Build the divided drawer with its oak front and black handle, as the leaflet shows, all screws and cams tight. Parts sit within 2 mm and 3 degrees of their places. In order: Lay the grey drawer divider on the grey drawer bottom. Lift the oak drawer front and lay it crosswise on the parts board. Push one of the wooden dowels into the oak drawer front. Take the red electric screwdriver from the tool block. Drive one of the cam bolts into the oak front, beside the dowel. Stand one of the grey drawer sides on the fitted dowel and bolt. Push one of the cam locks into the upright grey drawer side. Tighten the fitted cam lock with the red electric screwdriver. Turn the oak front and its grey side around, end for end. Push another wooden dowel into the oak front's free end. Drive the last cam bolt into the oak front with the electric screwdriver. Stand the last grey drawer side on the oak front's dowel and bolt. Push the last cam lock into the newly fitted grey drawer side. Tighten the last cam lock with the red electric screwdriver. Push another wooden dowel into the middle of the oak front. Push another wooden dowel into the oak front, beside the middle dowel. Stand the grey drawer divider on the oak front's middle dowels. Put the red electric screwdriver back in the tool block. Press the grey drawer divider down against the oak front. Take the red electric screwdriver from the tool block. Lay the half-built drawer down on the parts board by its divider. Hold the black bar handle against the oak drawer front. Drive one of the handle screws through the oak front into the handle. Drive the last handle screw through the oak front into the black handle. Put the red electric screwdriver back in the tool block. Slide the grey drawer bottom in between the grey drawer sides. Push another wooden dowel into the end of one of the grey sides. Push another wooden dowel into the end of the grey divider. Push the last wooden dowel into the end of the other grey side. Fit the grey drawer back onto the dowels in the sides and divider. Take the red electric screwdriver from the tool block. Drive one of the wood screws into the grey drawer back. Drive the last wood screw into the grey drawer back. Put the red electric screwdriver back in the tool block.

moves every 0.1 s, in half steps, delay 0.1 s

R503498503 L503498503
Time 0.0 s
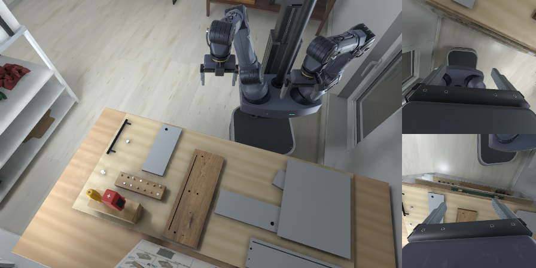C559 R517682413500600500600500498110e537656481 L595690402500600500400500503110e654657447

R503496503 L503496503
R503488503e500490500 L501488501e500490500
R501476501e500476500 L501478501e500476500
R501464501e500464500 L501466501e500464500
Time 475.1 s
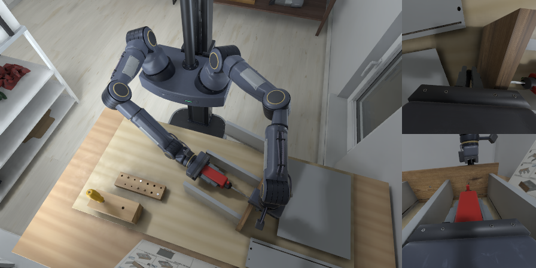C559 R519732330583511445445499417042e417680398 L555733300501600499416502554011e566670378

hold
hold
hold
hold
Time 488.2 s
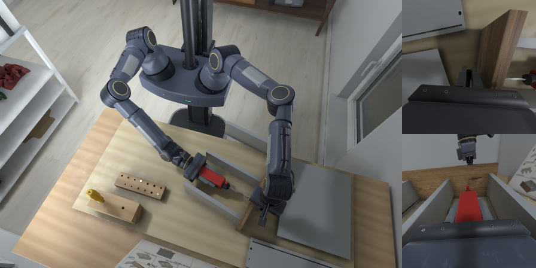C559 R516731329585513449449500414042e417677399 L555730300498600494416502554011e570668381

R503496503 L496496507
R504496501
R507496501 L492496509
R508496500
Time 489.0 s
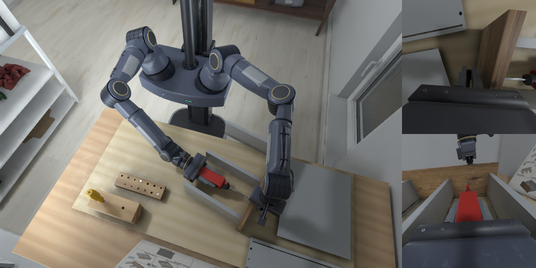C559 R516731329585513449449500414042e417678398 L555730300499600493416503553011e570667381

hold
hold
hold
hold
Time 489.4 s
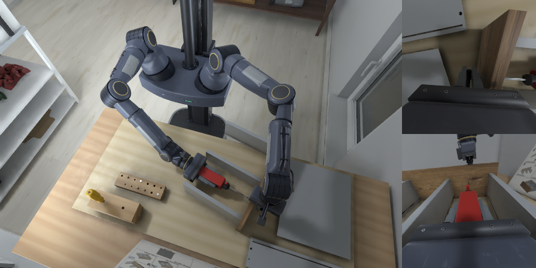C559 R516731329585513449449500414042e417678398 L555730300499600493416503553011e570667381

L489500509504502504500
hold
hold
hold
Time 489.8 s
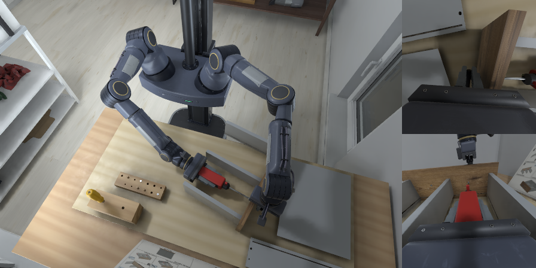C559 R516731329585513449449500414042e417678398 L555730300499600494416502554011e570667381

hold
hold
hold
hold
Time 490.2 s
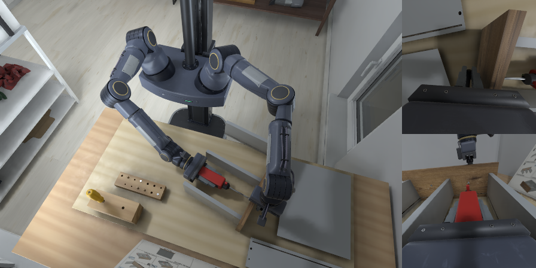C559 R516731329585513449449500414042e417678398 L555730300499600494416502554011e570667381

L489502509
hold
hold
hold
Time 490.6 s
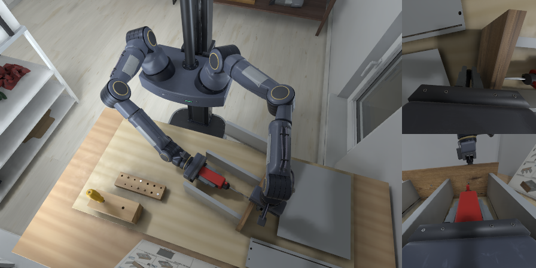C559 R516731329585513449449500414042e417677398 L555730300499600494416502554011e570667381

hold
hold
L489502509
hold
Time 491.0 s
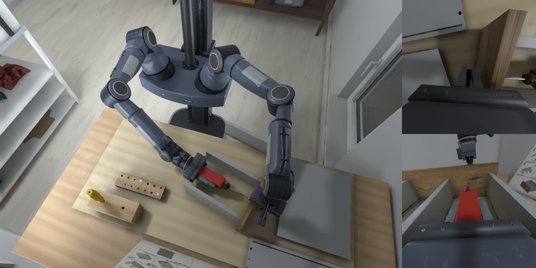C559 R516731329585513450449500414042e417678398 L555730300499600494416502554011e570667381

hold
hold
hold
hold
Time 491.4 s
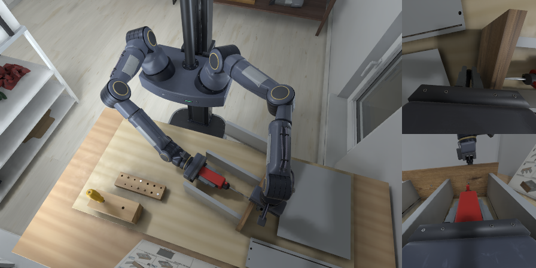C559 R516731329585513449449500414042e417678398 L555730300499600494416502554011e570667381

hold
hold
hold
hold
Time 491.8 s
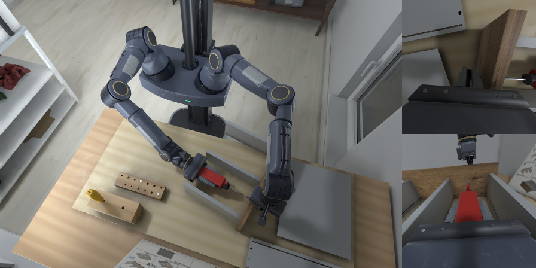C559 R516731329585513449449500414042e417678398 L555730300499600494416502554011e570667381

hold
hold
hold
hold
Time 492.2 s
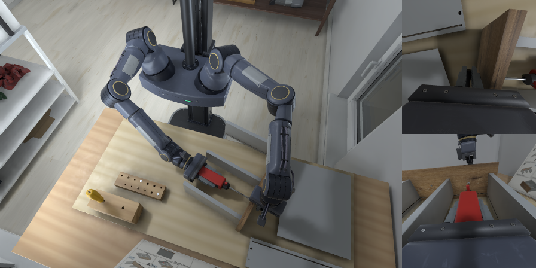C559 R516731329585513449449499414042e417678398 L555730300499600494416502554011e570667381

hold
L489502509
hold
hold
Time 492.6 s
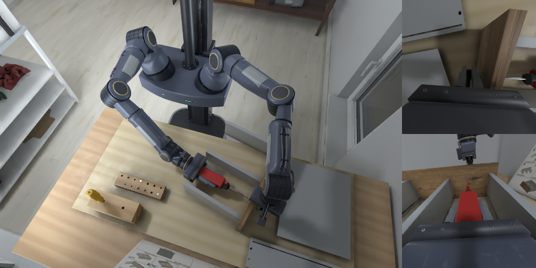C559 R516731329585513449449499414042e417678398 L555730300499600494416502554011e570667381

hold
hold
hold
hold
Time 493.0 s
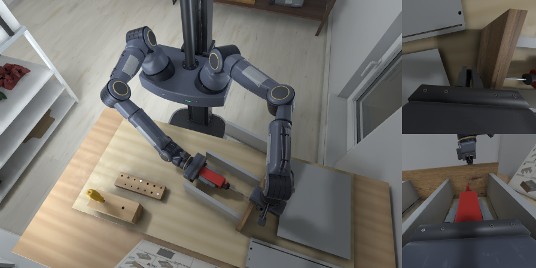C559 R516731329585513449449500414042e417678398 L555730300499600494416502554011e570667381

hold
hold
hold
hold
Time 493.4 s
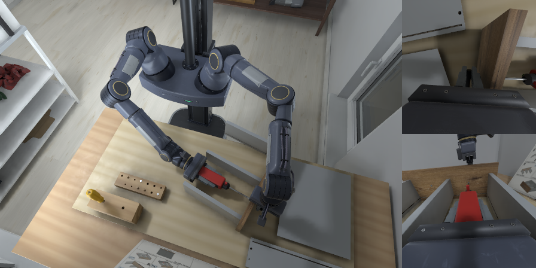C559 R516731329585513450449500414042e417678398 L555730300499600494416502554011e570667381

hold
hold
L489502509
hold
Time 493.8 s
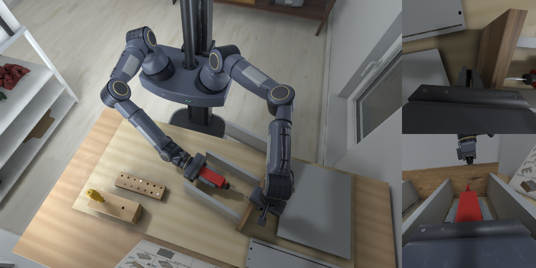C559 R516731329585513449449500414042e417677398 L555730300499600494416502554011e570667381

hold
hold
hold
hold
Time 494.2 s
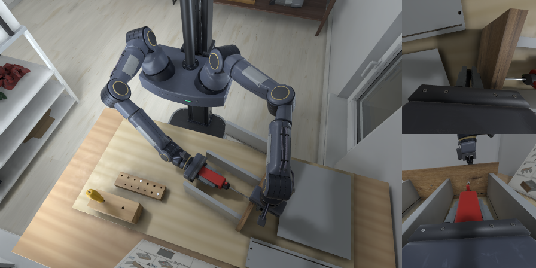C559 R517731329585513450449499414042e417677398 L555731300499600494416502554011e570667381

hold
hold
hold
hold
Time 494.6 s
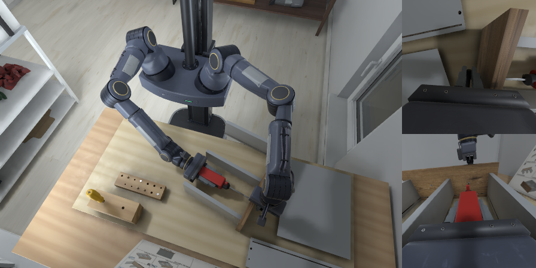C559 R517731329585513450449500414042e417677398 L555731300499600494416502554011e570668381

hold
hold
L489500509
hold
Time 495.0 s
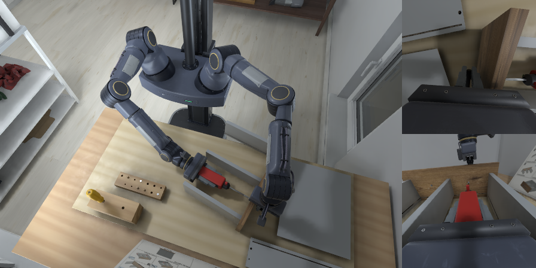C559 R517731329586513450449500414042e417677398 L555731300499600494416502554011e570668381

hold
hold
hold
L489500509
